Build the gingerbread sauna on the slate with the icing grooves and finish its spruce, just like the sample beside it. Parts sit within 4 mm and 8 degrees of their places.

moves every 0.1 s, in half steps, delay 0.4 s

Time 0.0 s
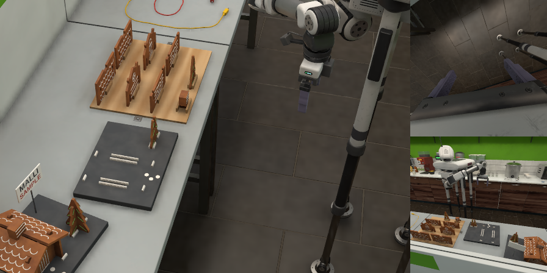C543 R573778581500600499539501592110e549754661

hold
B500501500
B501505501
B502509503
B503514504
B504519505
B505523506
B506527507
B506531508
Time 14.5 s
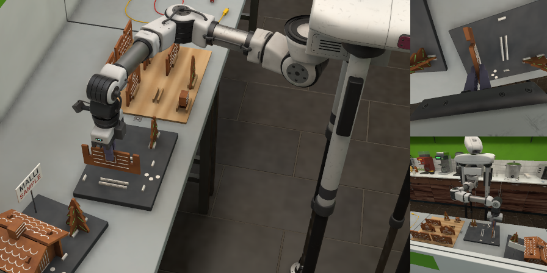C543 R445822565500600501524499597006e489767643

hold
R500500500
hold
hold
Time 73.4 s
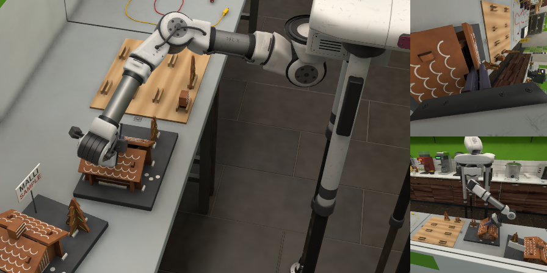C543 R450820582516561577513421560011e486748606

R499492490
R496484481
R494478472e505492474
R494476469e508488467
R493472467e511482462
R496468471499502502500e513476463
R504462491497508505500e513466492
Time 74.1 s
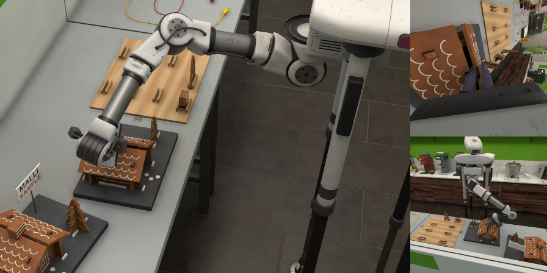C543 R449818580516562577513421560012e486748603

R516460516494516508500
R527476539491524513500
R531496554489530517500
R535510559488532518500
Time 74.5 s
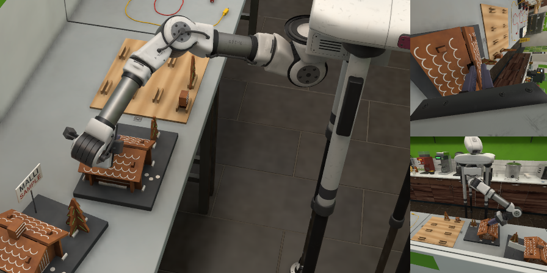C543 R448811573516562577515422560012e489743597

R535514559486532517500e510480593
R536514558487532516500e510494600
R533514558487532516530e513502603
R533514558488532518500e520500600
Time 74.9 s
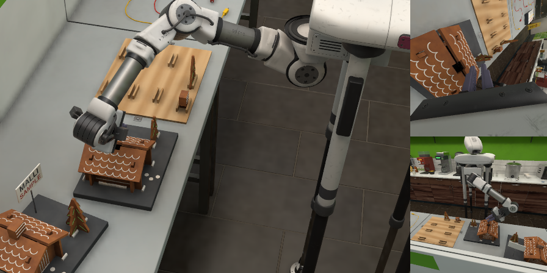C543 R453807580521568570531427561012e490736607

R533514558488532518500e526504602
R533514558489532517500e532508600
R532514557487532516500e537516599
R532514557488532518500e544518599
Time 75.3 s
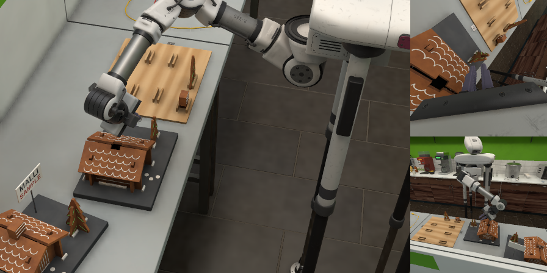C543 R461810593527577558553438557012e494733627

R532514557488532518500e549524600
R532514557488532518500e555526597
R532514557487532516500e562534594
R530514559487530516500e570526585
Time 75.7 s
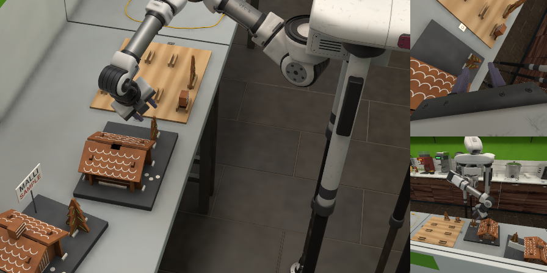C543 R468813605528585544573451547042e501735649

R530514559489530517500e577512575
R532512557488532518500
R529512558488532518500
R529514558489532517500e593536567
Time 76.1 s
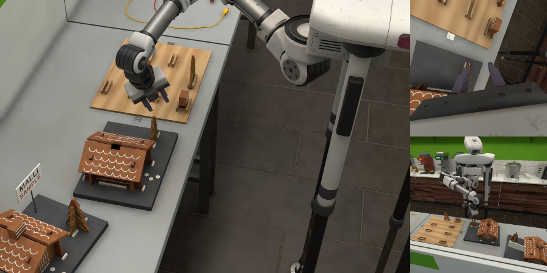C543 R475816617525592530589466531042e513740669

R529514558489532517500e595550563
R528516559486532517500
R526518558488530518500
R526522551490528515500
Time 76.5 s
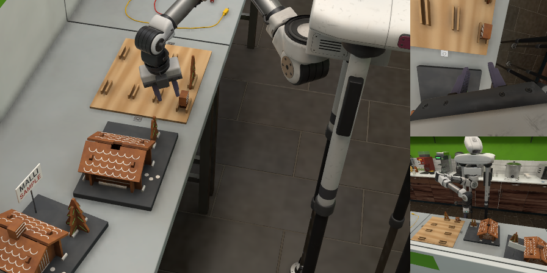C543 R482819630517597517597481512042e532742684

R522524543491524513500
R513526531494516508500
R507524514498508503500
R501516506
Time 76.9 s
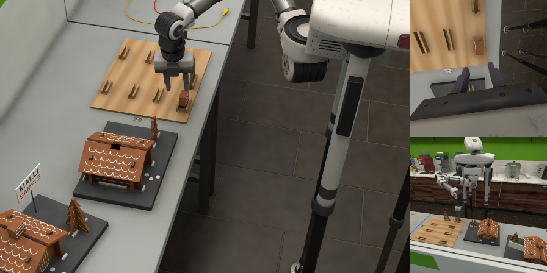C543 R489823644505600504599495488042e558752697

R502508501
hold
R500500500
hold
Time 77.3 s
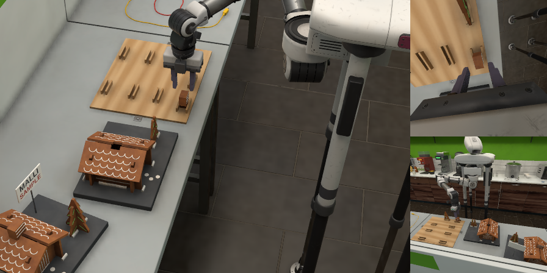C543 R491828649500600500598500478042e565755698

hold
R499512502499500502500
R499524502501498503500
R500536500
R500540500
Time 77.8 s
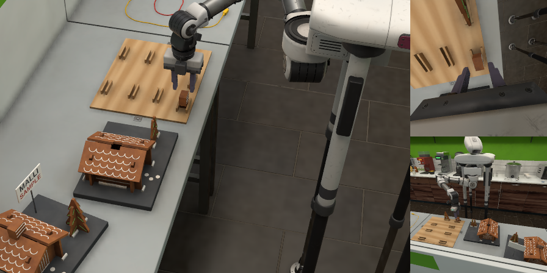C543 R492829649500600500597500478042e565755698

R500536500
R500528500
R500516500
hold
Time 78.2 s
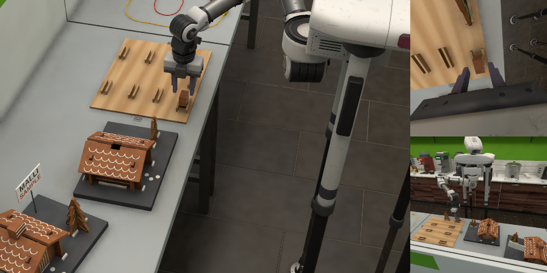C543 R491833649499600501598501479042e565757699

hold
R500500500500500500476
hold
hold
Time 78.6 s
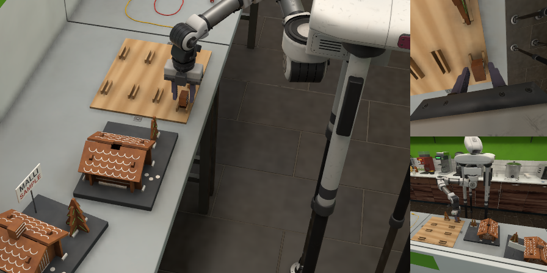C543 R491840649499600500598501479042e564760699

hold
hold
hold
R500498500500500500496
hold
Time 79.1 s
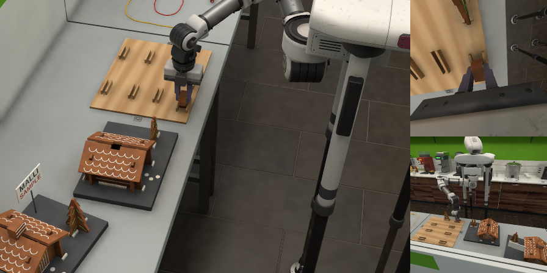C543 R491840649499600501598501479022e564760699

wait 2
R500484500
R499462497
R493434486
R483416472
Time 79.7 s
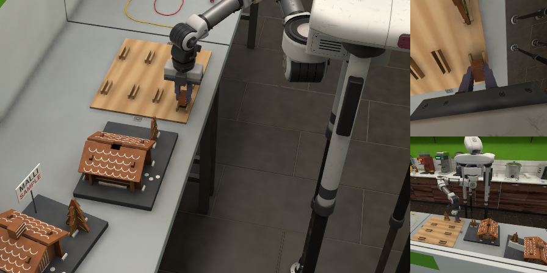C543 R491839649499600501598501479022e564760699

R469420446
R459436425
R451452412
R447462407
